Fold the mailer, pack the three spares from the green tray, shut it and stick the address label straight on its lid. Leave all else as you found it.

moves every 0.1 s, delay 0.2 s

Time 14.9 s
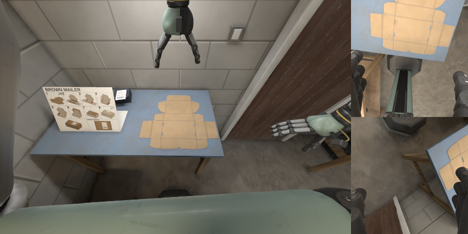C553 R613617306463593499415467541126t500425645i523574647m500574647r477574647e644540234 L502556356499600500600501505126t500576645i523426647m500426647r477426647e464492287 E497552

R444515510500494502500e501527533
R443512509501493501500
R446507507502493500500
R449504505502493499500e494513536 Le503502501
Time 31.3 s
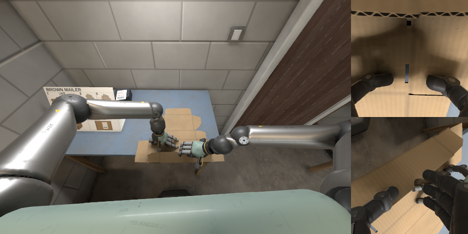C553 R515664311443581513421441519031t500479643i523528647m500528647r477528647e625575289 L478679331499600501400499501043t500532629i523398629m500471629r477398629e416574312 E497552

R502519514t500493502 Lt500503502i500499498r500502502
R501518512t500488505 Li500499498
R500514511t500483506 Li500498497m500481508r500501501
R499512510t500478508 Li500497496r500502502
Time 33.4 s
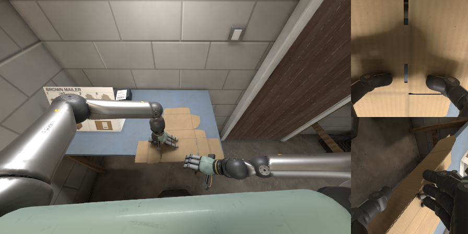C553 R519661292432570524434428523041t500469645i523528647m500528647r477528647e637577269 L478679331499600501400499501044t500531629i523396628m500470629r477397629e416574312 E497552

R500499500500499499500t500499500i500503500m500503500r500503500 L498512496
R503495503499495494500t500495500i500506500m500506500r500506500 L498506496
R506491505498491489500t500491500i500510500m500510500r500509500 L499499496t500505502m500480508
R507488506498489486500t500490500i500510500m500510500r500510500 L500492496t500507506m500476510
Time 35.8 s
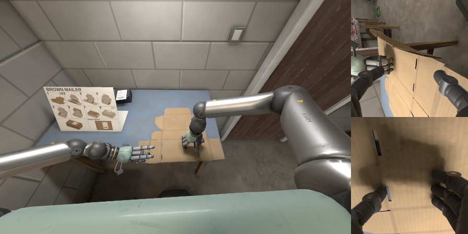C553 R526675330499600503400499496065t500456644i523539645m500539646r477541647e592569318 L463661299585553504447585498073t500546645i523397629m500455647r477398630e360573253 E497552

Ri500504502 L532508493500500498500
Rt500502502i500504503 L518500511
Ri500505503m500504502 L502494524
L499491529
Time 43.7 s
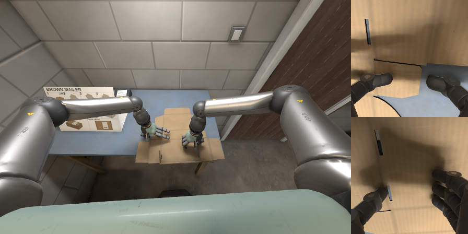C553 R526675329499600502400499496065t500458645i523541646m500541646r477541646e591569318 L465678343514599501401514496044t500532629i523398630m500470630r477397629e401572306 E497552

hold
hold
hold
Ri500521501 L505503500
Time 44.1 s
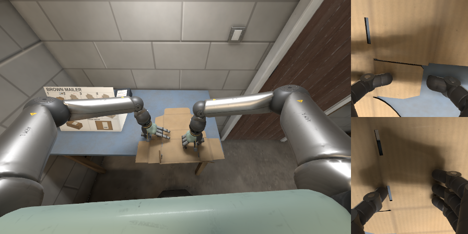C553 R526675330499600502400499496065t500458645i523540646m500541646r477541646e591569318 L466679344514599501401514496045t500532628i523398630m500470630r477397629e402572307 E497552

L508503501t500501502
L510503501
L510502500
Rt500492500 Lt500500502
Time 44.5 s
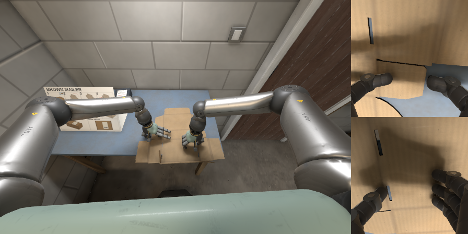C553 R526675329499600502400499496065t500458645i523540646m500541646r477541646e591569318 L468679344513599501401513496045t500533628i523398630m500470630r477397629e404572308 E497552

Ri500522501 Lt500498502
Lt500497502
Lt500496501
Rt500492501i500523501 Lt500495501
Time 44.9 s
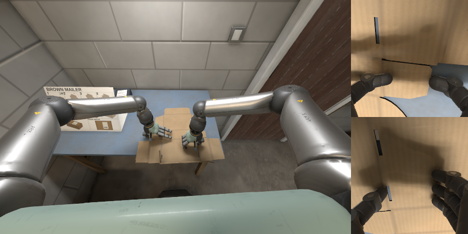C553 R526675329499600502400499496066t500457645i523540646m500541646r477541646e591569318 L469678344513599501401513496048t500535629i523398630m500470630r477397629e404572308 E497552

L505502500
L505500500t500494501
Ri500524500 L505499500
L504498500t500493500
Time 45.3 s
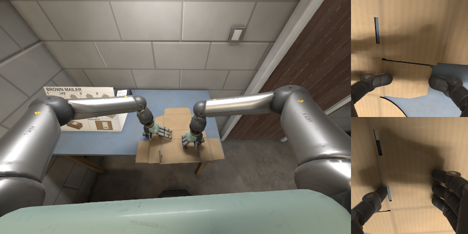C553 R526675329499600501400499496066t500457644i523540646m500541646r477541646e592569318 L469678344513599501401513496048t500535630i523398630m500470630r477397629e405572308 E497552

L505497500t500492499
Ri500525500 L505496500t500492498
Lt500492497
Rt500493501 L505498500
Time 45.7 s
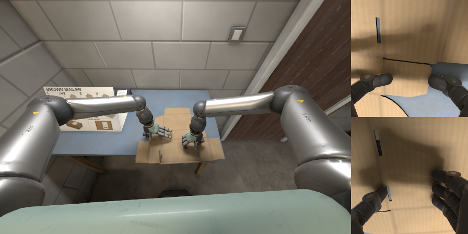C553 R526675329499600501400499496066t500457645i523540646m500541646r477541646e592569317 L469677344513599501401513496047t500535632i523398630m500470630r477397629e404572308 E497552

Lt500491496
hold
Ri500526500 Lt500491495
Rt500493502
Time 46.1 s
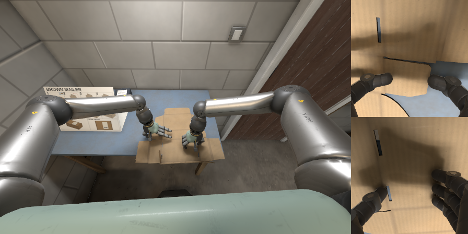C553 R526675329499600501400499496066t500457645i523540646m500541646r477541646e592569317 L468677344513599501401513496046t500534631i523398630m500470630r477397629e404571308 E497552

hold
L507496500
Rt500493501 L508493500t500492497
L509491500
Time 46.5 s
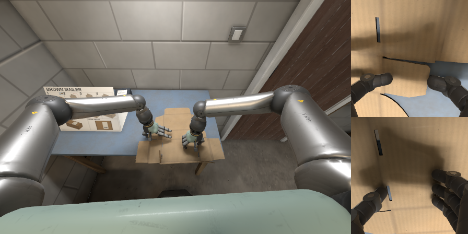C553 R526675329499600502400499496065t500458645i523540646m500541646r477541646e592569318 L468676344513599501401513496046t500533629i523398630m500470630r477397629e404571308 E497552

Rt500494501i500527499 L510490500t500492498
L512489500
L514488501t500491498
L517487501
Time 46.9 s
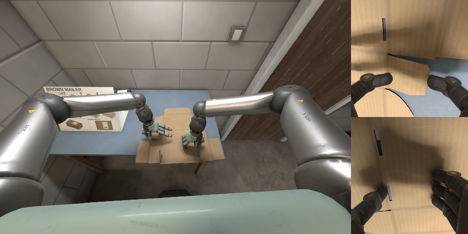C553 R526675329499600502400500496065t500458645i523540646m500541646r477541646e592569318 L469672344513599501401513495046t500533629i523398630m500470630r477397629e404569308 E497552

L519487501e511492507
Rt500494500 L522488501
Ri500527499 L520490501t500491499
L507492500t500492501
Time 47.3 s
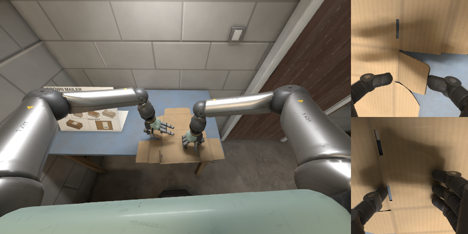C553 R526675330499600502400499496065t500458645i523541646m500541646r477541646e591569318 L475665345513599501401513496043t500530627i523398630m500470630r477397629e406565310 E497552

L490497500
L474514499t500500502
Rt500491501 L468530499t500506501
L478537499t500507501
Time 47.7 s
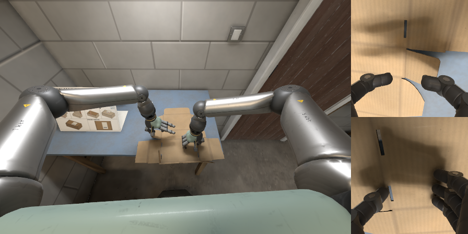C553 R526675329499600502400499496063t500460644i523543646m500541646r477541646e591569318 L468667344514599501401514496037t500525628i523398630m500470630r477397629e402565308 E497552

L492532500t500506500
Ri500524500 L500518500t500504500
Rt500491502
Ri500523500
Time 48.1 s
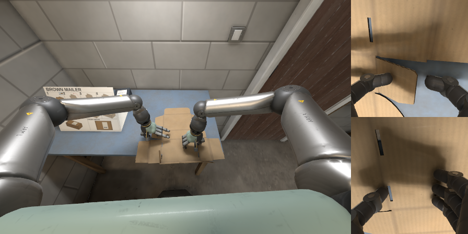C553 R526675329499600501400499496064t500459644i523543646m500541646r477541646e591569317 L465678344514599500401514496043t500531629i523398630m500470630r477397629e401572306 E497552

hold
Ri500522500
L502501501
L508501501
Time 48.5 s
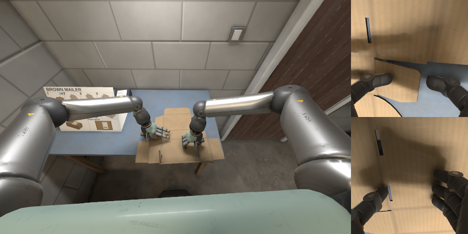C553 R526675329499600502400499496065t500458645i523543646m500541646r477541646e591569318 L465678344514599501401514496045t500532629i523398630m500470630r477397629e401572306 E497552

Ri500522500 L515501502
L518500502
Ri500521500 L517498501e513497507
Ri500521501 L515493501e512495507
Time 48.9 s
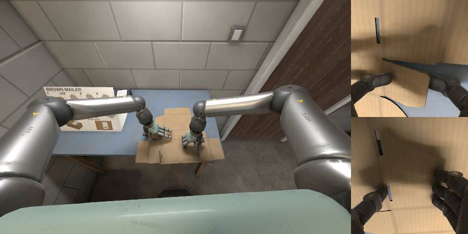C553 R526675329499600502400499496065t500458645i523542646m500541646r477541646e591569318 L470678344514599501401514496045t500532629i523398630m500470630r477397629e405573308 E497552

L513488501
L513484501
Ri500520501 L514483501
L517485501500500499500
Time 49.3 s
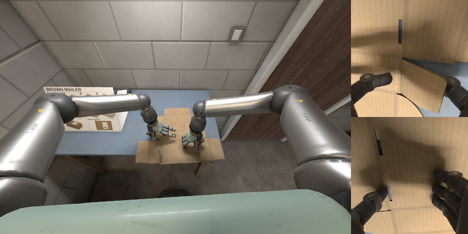C553 R526675329499600502400499496065t500458645i523542647m500541646r477541646e591569318 L476673344514599501401514496045t500532629i523398630m500470630r477397629e408570310 E497552

L519488502500500498500
L521492502500500497500
L522495502500500496500
L522499501500500494500
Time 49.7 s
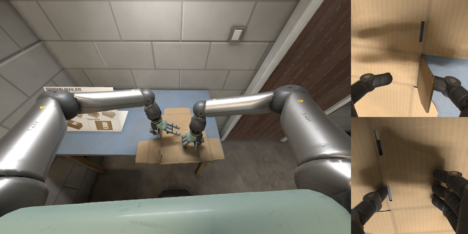C553 R526675329499600502400499496065t500458645i523542647m500541646r477541646e591569318 L485668345518598501402518496046t500533629i523398630m500470630r477397629e412569312 E497552

L520502501500500493500
Rt500493500i500520500 L518507501500500493500t500499500
Ri500519500 L517510501500500493500
L514511502500500493500
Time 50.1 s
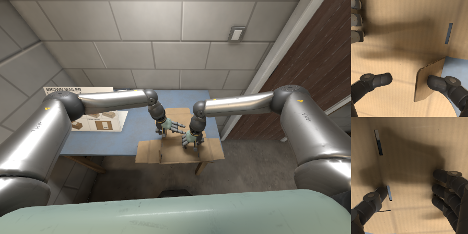C553 R526675329499600502400499496065t500458645i523542647m500541646r477541646e591569318 L493668345526597501404526496046t500533629i523398630m500470630r477397629e413572312 E497552

L511512501500500494500
Rt500493501i500519501 L508514501501500496500
L505511500500500499500
Ri500518501 L498498500500500503500e505493504
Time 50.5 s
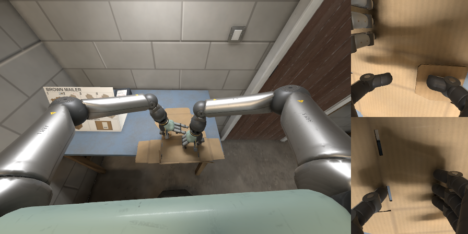C553 R526675329499600502400499496065t500458644i523542646m500541646r477541646e591569317 L498673345534594501406534496045t500532629i523398630m500470630r477397629e414577310 E497552

L492488500500500507500
L485485500500500512500
L479487501499500515500t500498500m500502500
Rt500494502 L475491504499500515500t500497499i500499499m500503499r500501501
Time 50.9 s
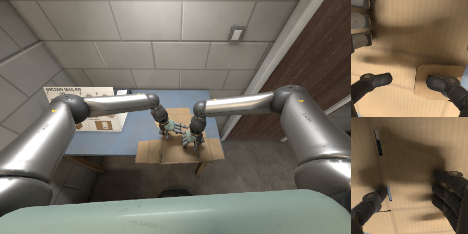C553 R526675329499600502400499496065t500458644i523542646m500541646r477541646e591569317 L493669345522598501402522496045t500532629i523398630m500470630r477397629e416572313 E497552

L475496506499500514500t500495499i500501501m500506498r500504503
Ri500517501 L480500507499500512500t500495499i500502502m500506498r500505504
L486502505499500509500t500495499i500503502m500506498r500506505
L491502503500500505500t500500501i500498498m500500502r500497498
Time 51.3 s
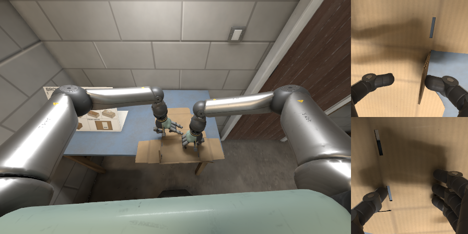C553 R526675329499600502400499496065t500458645i523542646m500541646r477541646e591569318 L484668347505600500400505496036t500528628i523399631m500474629r477400631e422567315 E497552

L494501501500500502500t500498501m500501502
Lt500496499i500499499m500508498r500498498
Ri500516501 Lt500501501i500499499m500499501r500499499
Lt500499500i500499499m500500501r500499499
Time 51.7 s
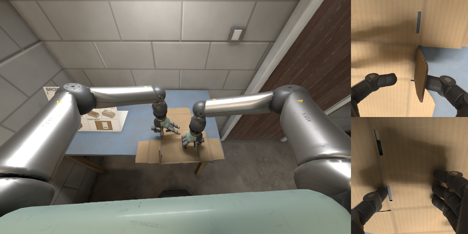C553 R526675329499600502400499496065t500458645i523542646m500541646r477541646e591569318 L481668348500600500400500496028t500525628i523399630m500479629r477400631e423566315 E497552

Rt500494501 Lr500496496
Ri500516502 L499501501t500498500m500502501r500497497
L494500501t500495500m500505500
Ri500515502 L491499501t500495500
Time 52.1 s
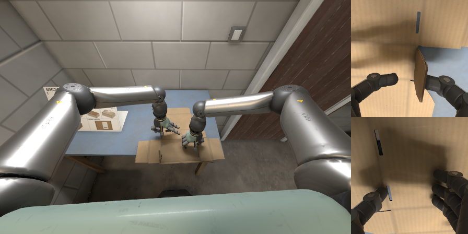C553 R526675329499600502400499496065t500458645i523542646m500541646r477541646e591569318 L481668348500600500400500496029t500525629i523398629m500478631r477400632e422566315 E497552

L494499501t500495500m500505500
Lm500505500
Rt500495501 L500501500t500497500m500505500
Lt500497500m500505500
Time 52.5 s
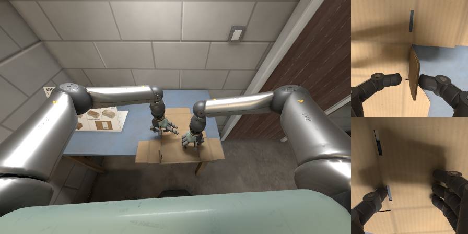C553 R526675329499600502400499496065t500457645i523542647m500541646r477541646e591569318 L479668348500600500400500496019t500520629i523398629m500483631r477401632e421566315 E497552

Lt500496500m500505500
Ri500515501 Lt500496500m500505500
Lt500496500m500505500
Lt500496500m500505500
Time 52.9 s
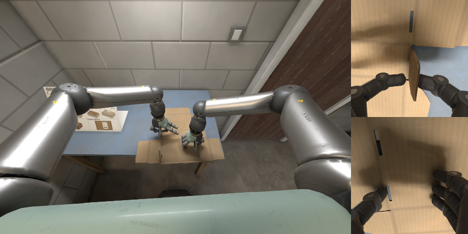C553 R526675329499600502400499496065t500457645i523542647m500541646r477541646e591569318 L479668348500600500400500496010t500517629i523398629m500489631r477401632e420566315 E497552

L500500501t500496500m500505500
Lt500495499m500504500
Lt500495499
Lt500499499m500502499
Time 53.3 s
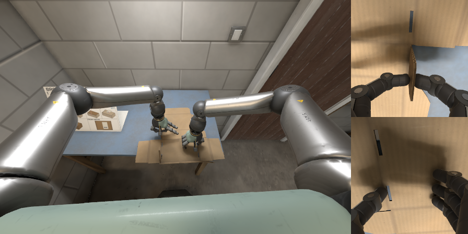C553 R526675329499600502400499496065t500457645i523542647m500541646r477541646e591569318 L479668348500600500400500496001t500513630i523398629m500494631r477401632e420566315 E497552

Ri500514501 Lt500496497i500503503m500508495r500499499
Rt500496500 Lt500493494i500506505m500514490r500502501
Lt500490493m500516488r500505504
Li500506505r500506504
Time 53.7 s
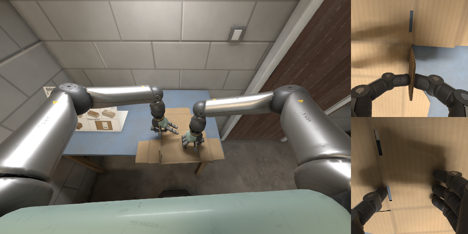C553 R526675329499600502400499496065t500457645i523542646m500541646r477541646e591569318 L479668348500600500400500496000t500511629i523401632m500495630r477404635e420566315 E497552

Rt500496501 Lt500490494i500506505m500516489r500504503
L500499499i500507505r500502502
Ri500513502 L499496495i500507505
L499494490
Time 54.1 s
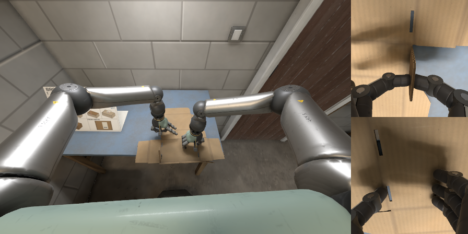C553 R526675329499600502400499496065t500458644i523542646m500541646r477541646e591569317 L479668347500600500400500496000t500511629i523408638m500495630r477411640e420566315 E497552

Rt500496502 L500493485i500505503m500517488r500501500
L501494480r500502501
Ri500512502 L501496477r500503502
L501499476i500503502r500505503e495497499
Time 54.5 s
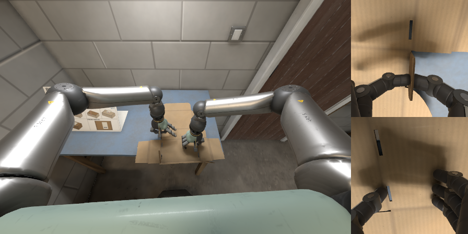C553 R526675329499600501400499495065t500458645i523542646m500541646r477541646e591569317 L479666342501600501400501496000t500511629i523413641m500495631r477412640e417565314 E497552

L501502476
L501506476i500503501r500502501e499497500
L501509478i500501500r500501501e502497501
Ri500511502 L501512480e503500501
